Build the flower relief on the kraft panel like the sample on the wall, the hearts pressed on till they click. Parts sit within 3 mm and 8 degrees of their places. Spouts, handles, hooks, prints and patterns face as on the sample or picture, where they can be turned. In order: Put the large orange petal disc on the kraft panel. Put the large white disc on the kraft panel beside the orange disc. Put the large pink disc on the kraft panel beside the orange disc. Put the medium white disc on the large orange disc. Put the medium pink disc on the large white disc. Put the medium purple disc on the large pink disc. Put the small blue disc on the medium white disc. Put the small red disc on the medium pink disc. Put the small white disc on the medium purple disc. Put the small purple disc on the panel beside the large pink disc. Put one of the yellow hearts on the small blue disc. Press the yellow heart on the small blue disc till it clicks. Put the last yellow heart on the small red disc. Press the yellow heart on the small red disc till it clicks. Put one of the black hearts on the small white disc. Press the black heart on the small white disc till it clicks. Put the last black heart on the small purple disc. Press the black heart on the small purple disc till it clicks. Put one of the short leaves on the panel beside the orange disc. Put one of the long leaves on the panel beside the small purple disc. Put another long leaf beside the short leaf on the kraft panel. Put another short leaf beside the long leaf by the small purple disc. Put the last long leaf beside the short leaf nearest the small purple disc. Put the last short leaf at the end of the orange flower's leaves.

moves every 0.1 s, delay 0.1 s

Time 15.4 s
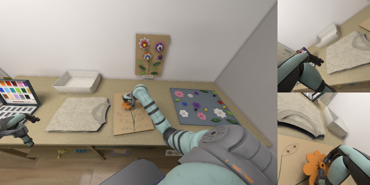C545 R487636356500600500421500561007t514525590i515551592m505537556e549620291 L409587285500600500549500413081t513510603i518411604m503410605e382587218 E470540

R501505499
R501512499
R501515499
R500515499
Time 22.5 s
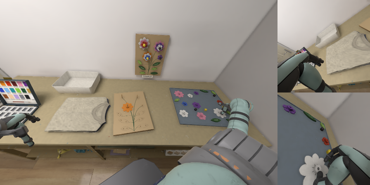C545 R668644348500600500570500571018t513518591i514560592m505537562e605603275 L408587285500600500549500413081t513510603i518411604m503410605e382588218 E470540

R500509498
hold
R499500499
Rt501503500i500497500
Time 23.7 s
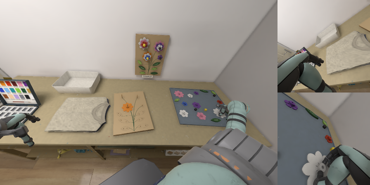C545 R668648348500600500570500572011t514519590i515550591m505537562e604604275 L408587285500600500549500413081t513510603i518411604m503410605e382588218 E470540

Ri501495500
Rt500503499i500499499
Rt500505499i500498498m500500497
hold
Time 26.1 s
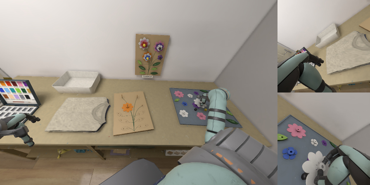C545 R619628356501600501548499588008t514523591i516549592m506537555e589616272 L408587285500600500549500413081t513510603i518411604m503410605e382588218 E470540

R446497507500491501500
R447497507499491501500
R447498508499492501500
R447499508500492501500
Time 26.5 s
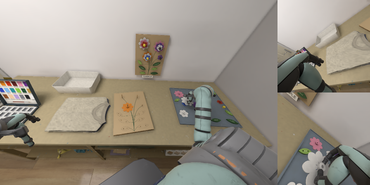C545 R596627360501600500536500593008t514523591i516549592m506537555e581620275 L408587285500600500549500413081t513510603i518411604m503410605e382588218 E470540

R448498507500491501500
R448498507500491501500
R448498507500491500500
R449499507500492500500
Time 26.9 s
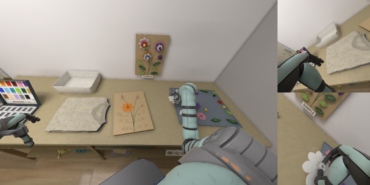C545 R572627364500600500524500597008t514523591i516549592m506537555e571622279 L408587285500600500549500413081t513510603i518411604m503410605e382587218 E470540

R449499507500492501500
R448498507500491501500
R448498507500491501500
R449499507501492501500
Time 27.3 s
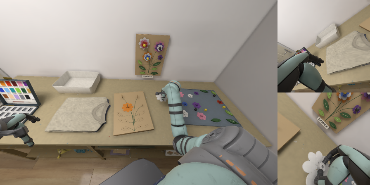C545 R549627368500600500511500599008t514523591i516549592m506537555e561623284 L409587285500600500549500413081t513510603i518411604m503410605e382587218 E470540

R449499507501492500500
R449498507500491500500e482494515
R448498508500491501500e488492518
R449498508500492501500e490491519
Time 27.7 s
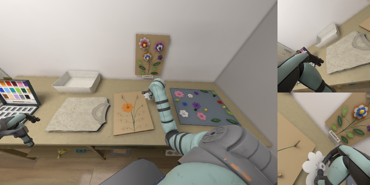C545 R526627372501600500498500600008t514523591i516549592m506537555e552621289 L409587285500600500549500413081t513510603i518411604m503410605e382587218 E470540

R449498507500492501500e485490518
R449498507500491501500
R449498507500491501500
R449498507501492501500
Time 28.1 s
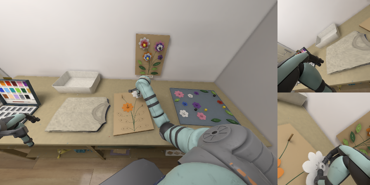C545 R503627375501600500485500599008t514523591i516549592m506537555e545616297 L409587285500600500549500413081t513510603i518411604m503410605e382587218 E470540

R449498507501492501500e484482521
R451499507500492501500e487479524
R460504506500493501500
R470509505500494501500
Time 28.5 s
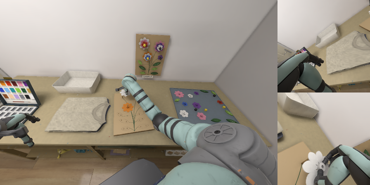C545 R480627379501600500473500596008t514523591i516549592m506537555e536609306 L409587285500600500549500413081t513510603i518411604m503410605e382587218 E470540

R484512503
R496514500
R501510499
hold
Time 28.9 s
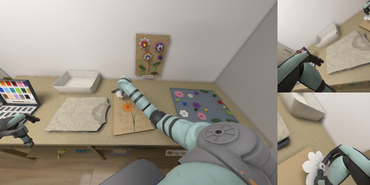C545 R474633380501600500470500595008t514523591i516549592m506537555e533606308 L409587285500600500549500413081t513510603i518411604m503410605e382587218 E470540

hold
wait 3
R502498499
hold
hold
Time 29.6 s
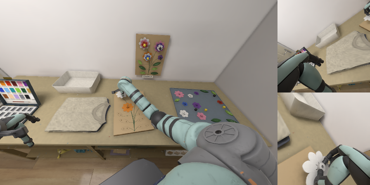C545 R474634380500600500470500595008t514523591i516549592m506537555e533607307 L409587285500600500549500413081t513510603i518411604m503410605e382587218 E470540

hold
R502501500500499500500
R502503501
R502504501
R501503500
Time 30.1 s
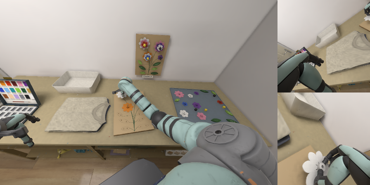C545 R474635380500600500469500595008t514523591i516549592m506537555e534607307 L409587285500600500549500413081t513510603i518411604m503410605e382587218 E470540

R501502499
hold
hold
hold
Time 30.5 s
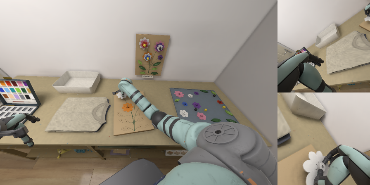C545 R474636381500600500469500595008t515523591i516549592m506537555e534607307 L409587285500600500549500413081t513510603i518411604m503410605e382587218 E470540

R501504499500499500500
R501511499
R502515500500499500500
R502515500501498501500
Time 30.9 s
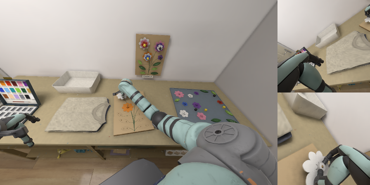C545 R474639380500600500468500595008t515523591i516549592m506537555e534607307 L409587285500600500549500413081t513510603i518411604m503410605e382587218 E470540

R501512499t498501499i501494497m500500499
R501509499
hold
Rt499501499i500496498
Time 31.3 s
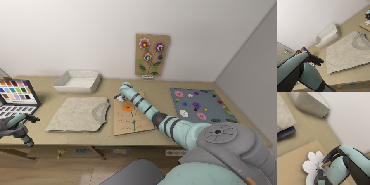C545 R474645380500600501466499594008t514522591i516549592m506537554e536608306 L409587285500600500549500413081t513510603i518411604m503410605e382587218 E470540

Rt500501500i500499500
Rt501500500i500501500
Rt500499500i500502500
R501499500t500498500i500502500
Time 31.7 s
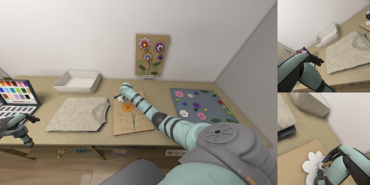C545 R474645380500600501466499594009t514522591i515550592m506537554e536608306 L409587285500600500549500413081t513510603i518411604m503410605e382587218 E470540

R501499500t499497500i500502500
Rt499494501i499507500m500500502
Rt499495500i499510499m500500505
Rt500496499i499509499m500500505
Rt500497499i499503500m500500505
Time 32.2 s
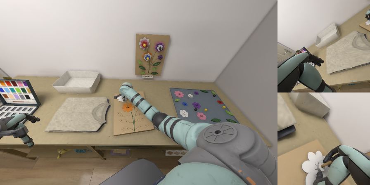C545 R475645381500600501466499594019t513516591i515558591m506537557e536608306 L409587285500600500549500413081t513510603i518411604m503410605e382587218 E470540

Rt500499499i500499500m500500504
Rt500502500
Rt500504500
Rt501505500
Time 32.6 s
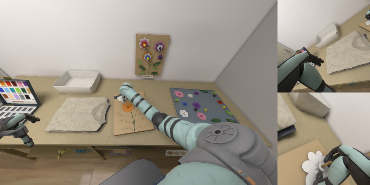C545 R474645381499600501466499594019t513516590i514559591m506537562e536608306 L409587285500600500549500413081t513510603i518411604m503410605e382587218 E470540

Rt501504500
hold
R501497499
R501488499
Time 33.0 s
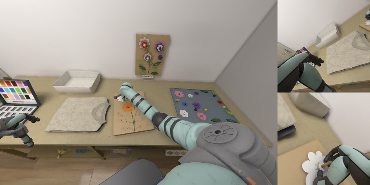C545 R474645381500600501466499594015t514520590i514559591m506537562e536608306 L409587285500600500549500413081t513510603i518411604m503410605e382587218 E470540

R501477499
R502464500
R506457500t500498500i500502500
R523467502499502499500
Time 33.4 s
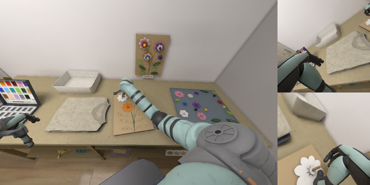C545 R475634381499600501466499594015t514520590i514559591m506537562e535607307 L409587285500600500549500413081t513510603i518411604m503410605e382587218 E470540

R542482505499505499500e521503503
R551493507500505500500
R554497508500505500500
R554499507500506500500
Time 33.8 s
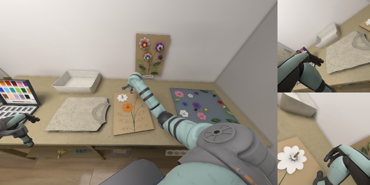C545 R493627383500600500472500596017t514519590i514560591m506537562e543609308 L409587285500600500549500413081t513510603i518411604m503410605e382587218 E470540

R553499507500506500500
R553499507500505499500
R553499507500505499500
R553499507500506500500
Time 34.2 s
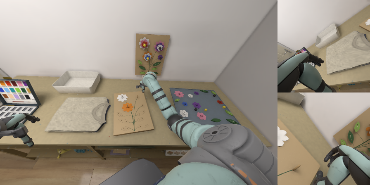C545 R517627386500600500480500598017t514519590i514561591m506537562e556611305 L409587285500600500549500413081t513510603i518411604m503410605e382587218 E470540

R553499507500506500500
R553498507500505500500
R553498506500505500500
R552499506500506499500
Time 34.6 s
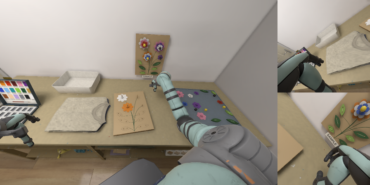C545 R540627389499600500488500599017t514519590i514561591m506537562e568610303 L409587285500600500549500413081t513510603i518411604m503410605e382587218 E470540

R552499507500506499500
R553499507500506500500
R553501507500505500500
R552503506500505499500
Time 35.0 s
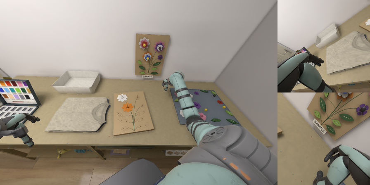C545 R564627393499600500497500600017t514519590i514561591m506537562e579607301 L409587285500600500549500413081t513510603i518411604m503410605e382587218 E470540

R551504506501506499500
R552506506501506499500
R551508506500505500500
R549509506500505500500
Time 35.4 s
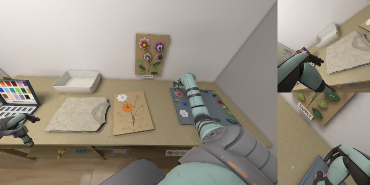C545 R587630396500600500505500600017t514519590i514561591m506537562e587603301 L409587285500600500549500413081t513510603i518411604m503410605e382587218 E470540

R543510506501505499500
R527513503
R510514500500501499500
R502509499
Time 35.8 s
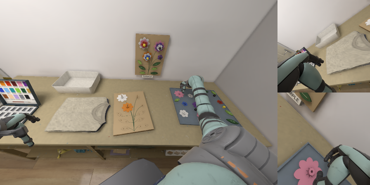C545 R603636398500600500510500599017t514519590i514561591m506537562e591598302 L408587285500600500549500413081t513510603i518411604m503410605e382587218 E470540

hold
hold
hold
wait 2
R498498499
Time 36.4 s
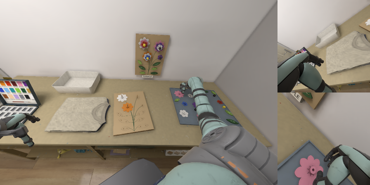C545 R603638398500600500511500599017t514519590i514561591m506537562e590599302 L408587285500600500549500413081t513510603i518411604m503410605e382587218 E470540

hold
R498497498
R499497498
hold
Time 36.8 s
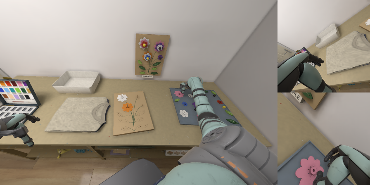C545 R602638398500600500511500599017t514519590i514561591m506537562e590599302 L408587285500600500549500413081t513510603i518411604m503410605e382587218 E470540

hold
R500505499
R500512499
R499516499
R499517498
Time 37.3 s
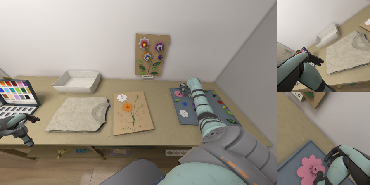C545 R603641398500600500511500599017t514519590i514561591m506537562e590599302 L408587285500600500549500413081t513510603i518411604m503410605e382587218 E470540

R500513498
R500508499
R500503499
hold
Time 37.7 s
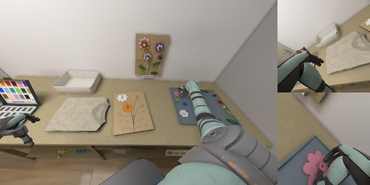C545 R603648398500600500511500599017t514519590i514561591m506537562e588600303 L408587285500600500549500413081t513510603i518411604m503410605e382587218 E470540

hold
Rt500502500i500498500
Rt500505500i500495500
hold
Ri500496500
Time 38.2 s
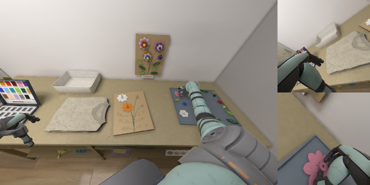C545 R603648398500600500511500599015t514520590i514558591m506537562e588600303 L408587285500600500549500413081t513510603i518411604m503410605e382587218 E470540

Ri500496500
Rt500501500i500496500
Rt500502500i500496500
Rt500499500i500499500
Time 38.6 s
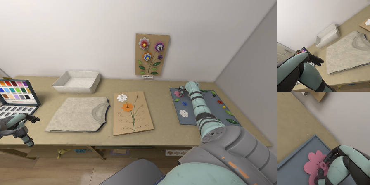C545 R603648398500600500511500599009t514524590i515553591m506537562e588600303 L408587285500600500549500413081t513510603i518411604m503410605e382587218 E470540

Rt500502499i500498499m500500499
Rm500500497
Rt501504499i501496499
Rm500500497
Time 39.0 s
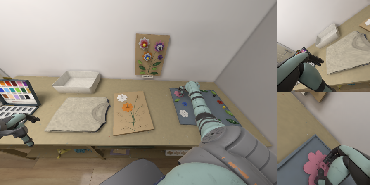C545 R603648398500600500511500599008t514524590i515552591m506537561e588600303 L408587285500600500549500413081t513510603i518411604m503410605e382587218 E470540

Rt501504499m500500497
hold
Ri500496499m500500497
Ri500496498
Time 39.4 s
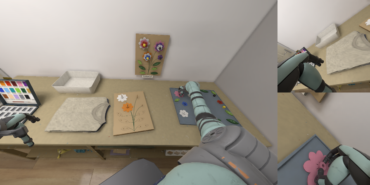C545 R603648398500600500511500599007t515525590i515552592m506537557e588600303 L408587285500600500549500413081t513510603i518411604m503410605e382587218 E470540

R499497499
R499496499
R500491499
R499483498
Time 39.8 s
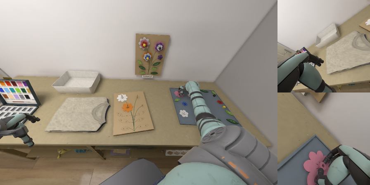C545 R602648398500600500511500599007t515525590i515551592m506537555e588600303 L408587285500600500549500413081t513510603i518411604m503410605e382587218 E470540

R496472498
R491463497
R476465494500497500500
R461473492500495501500
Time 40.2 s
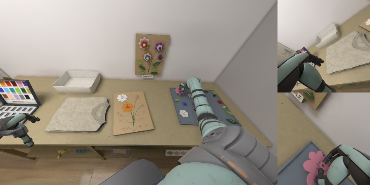C545 R601637397500600500511500599007t515525590i515551592m506537555e590600302 L408587285500600500549500413081t513510603i518411604m503410605e382587218 E470540

R454480490500495501500
R450486489500494500500
R449490489500494500500
R449493489500494501500
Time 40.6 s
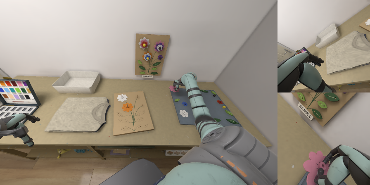C545 R582628394500600501503499600007t515525590i515551592m506537555e587604300 L408587285500600500549500413081t513510603i518411604m503410605e382587218 E470540

R448496489500494501500
R449497490499494500500
R449498490499493500500
R449499489500493501500e475509502
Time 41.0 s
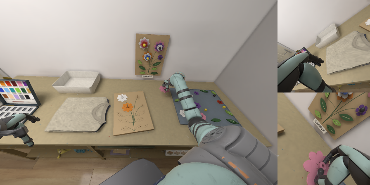C545 R559627390500600500494500600007t515525590i515551592m506537555e580608300 L409587285500600500549500413081t513510603i518411604m503410605e382587218 E470540

R449498489500494501500
R449498489500494501500
R449498489500494500500
R449499489500494500500
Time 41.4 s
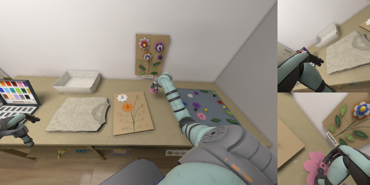C545 R536627386500600500484500599007t515525590i515551592m506537555e569611301 L409587285500600500549500413081t513510603i518411604m503410605e382587218 E470540

R450499490500494501500
R452499490500494501500
R460503491500495500500
R470508493500496500500
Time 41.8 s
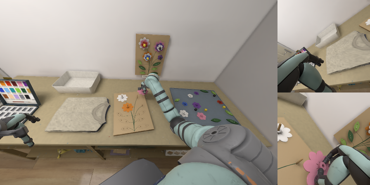C545 R514627382500600500475500597007t515525590i515551592m506537555e558612303 L409587285500600500549500413081t513510603i518411604m503410605e382587218 E470540

R484513496
R496515498
R501509499
hold
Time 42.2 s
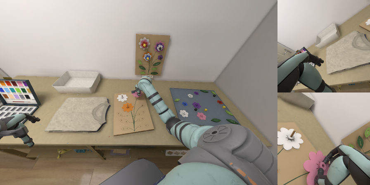C545 R505633380500600500472500596007t515525590i515551592m506537555e554613302 L409587285500600500549500413081t513510603i518411604m503410605e382587218 E470540

hold
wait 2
Rt499504498m500501499
hold
hold
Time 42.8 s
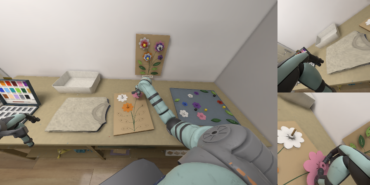C545 R505634380500600500472500596007t515525590i515551592m506537555e554613302 L409587285500600500549500413081t513510603i518411604m503410605e382587218 E470540

R501499499500499500500
R502500499500498500500
R501500499500497500500
R501500499
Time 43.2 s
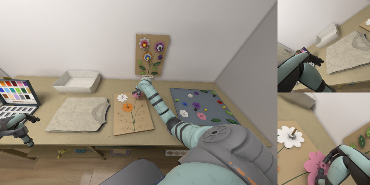C545 R506634380500600500471500596007t514525590i515552592m506538554e555613302 L409587285500600500549500413081t513510603i518411604m503410605e382587218 E470540

R501501499500498500500
R501501499
R501502500
R501503500
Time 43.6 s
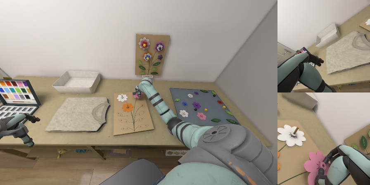C545 R506635380500600500468500595007t514525590i515552592m506538554e556613302 L409587285500600500549500413081t513510603i518411604m503410605e382587218 E470540

hold
hold
R500499499
hold
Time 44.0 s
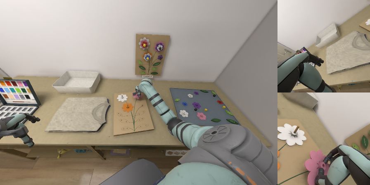C545 R506636380500600500468500595007t514525590i515552592m506538554e556614302 L409587285500600500549500413081t513510603i518411604m503410605e382587218 E470540

hold
R501498499
R501501499
R501508499
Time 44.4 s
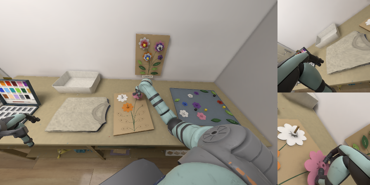C545 R506636380500600500468500595007t514525590i515552592m506538554e556614302 L409587285500600500549500413081t513510603i518411604m503410605e382587218 E470540

R501513499
R501516499
R501515499
R501510499
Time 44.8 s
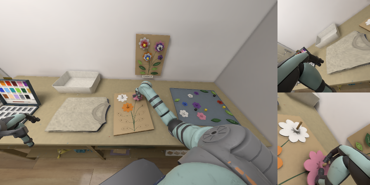C545 R506642380500600500468500595007t514525590i515552591m506538554e557614300 L409587285500600500549500413081t513510603i518411604m503410605e382587218 E470540

R501505499t500502500
Rt500501500m500499501
Ri500498499m500500501
Rt500500499i500500501m500501500
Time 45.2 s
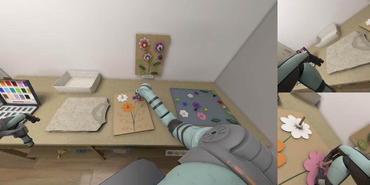C545 R506645380500600500468500595007t514525590i515552591m506538554e557615300 L409587285500600500549500413081t513510603i518411604m503410605e382587218 E470540

Rt500499499i500501500m500501499
Rt500498500i500502500
Rt500498500i500503500
R500499500t499497500i499503500
Ri499504500
Ri499504500
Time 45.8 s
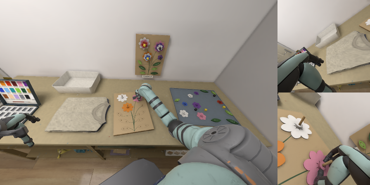C545 R506645380500600500468500595012t514522590i515555591m506538554e557615300 L409587285500600500549500413081t513510603i518411604m503410605e382587218 E470540

hold
hold
R501493499
R501483499
